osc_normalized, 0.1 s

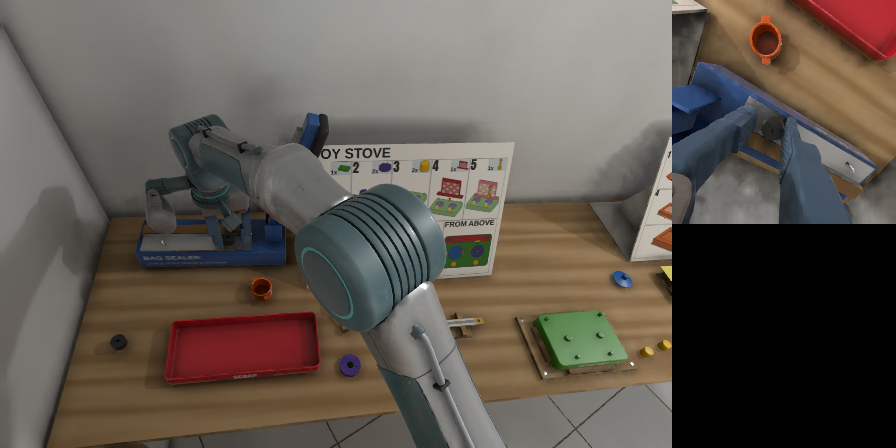R 695 -12 82, 0 1 -100, 35 94 1, 34. Base. Camera 219 172 752, 43 -46 -78, -65 -76 9

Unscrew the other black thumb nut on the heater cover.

[0.000, 0.000, 0.000, 0.000, 0.000, 0.000, 0.64, 0.000, 0.000, 0.000]
